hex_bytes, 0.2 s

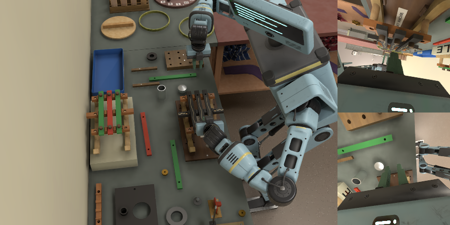R 120 1332 1388, 0 100 1, 99 -1 11, 19. L 137 1325 1049, -10 52 85, -99 0 -12, 0. Base. Camera 1459, -1 77 64, 100 2 0

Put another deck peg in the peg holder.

51C8227F68167F77FCD308457FA7D08017C07F8FFF800800800
